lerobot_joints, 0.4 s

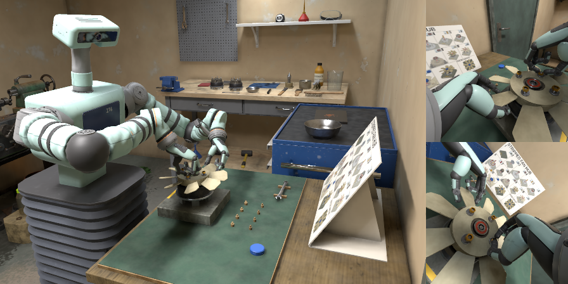R joints 88 46 -73 127 86 -107 125, 431 -35 138, 0 0 -100, 99 15 0, 2, tips 15 29 90, 15 48 92, 6 38 52. L joints 38 42 -23 115 92 -78 63, 463 75 120, -26 -59 -76, -92 40 0, 20, tips 13 -16 105, 13 -62 106, 5 -36 61. Torso joints 245. Base. Camera 885 -912 583, -37 87 -32, 93 37 -4
{"right_j1.pos": 88.4, "right_j2.pos": 46.0, "right_j3.pos": -73.3, "right_j4.pos": 126.7, "right_j5.pos": 85.9, "right_j6.pos": -106.9, "right_j7.pos": 125.4, "right_grip.pos": 2, "right_thumb_x.pos": 14.7, "right_thumb_y.pos": 28.9, "right_thumb_z.pos": 90.2, "right_index_x.pos": 15.3, "right_index_y.pos": 48.0, "right_index_z.pos": 91.7, "right_middle_x.pos": 5.7, "right_middle_y.pos": 38.1, "right_middle_z.pos": 52.4, "left_j1.pos": 38.4, "left_j2.pos": 41.9, "left_j3.pos": -22.7, "left_j4.pos": 114.6, "left_j5.pos": 92.1, "left_j6.pos": -78.1, "left_j7.pos": 62.7, "left_grip.pos": 25, "left_thumb_x.pos": 12.9, "left_thumb_y.pos": -16.2, "left_thumb_z.pos": 104.7, "left_index_x.pos": 12.7, "left_index_y.pos": -61.8, "left_index_z.pos": 105.9, "left_middle_x.pos": 5.1, "left_middle_y.pos": -36.2, "left_middle_z.pos": 60.9, "t1.pos": 245.0, "forward.pos": 0.0, "left.pos": 0.0, "turn_left.pos": 0.0}

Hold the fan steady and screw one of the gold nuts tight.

{"right_j1.pos": 75.1, "right_j2.pos": 53.0, "right_j3.pos": -60.1, "right_j4.pos": 121.2, "right_j5.pos": 89.7, "right_j6.pos": -74.4, "right_j7.pos": 48.4, "right_grip.pos": 7, "right_thumb_x.pos": 14.6, "right_thumb_y.pos": 26.9, "right_thumb_z.pos": 90.2, "right_index_x.pos": 14.3, "right_index_y.pos": 52.5, "right_index_z.pos": 91.7, "right_middle_x.pos": 5.7, "right_middle_y.pos": 37.1, "right_middle_z.pos": 56.0, "left_j1.pos": 38.2, "left_j2.pos": 41.9, "left_j3.pos": -22.7, "left_j4.pos": 114.4, "left_j5.pos": 92.1, "left_j6.pos": -78.0, "left_j7.pos": 62.4, "left_grip.pos": 23, "left_thumb_x.pos": 13.3, "left_thumb_y.pos": -16.1, "left_thumb_z.pos": 104.6, "left_index_x.pos": 12.8, "left_index_y.pos": -59.3, "left_index_z.pos": 105.6, "left_middle_x.pos": 5.1, "left_middle_y.pos": -36.2, "left_middle_z.pos": 61.1, "t1.pos": 245.9, "forward.pos": 0.0, "left.pos": 0.0, "turn_left.pos": 0.0}
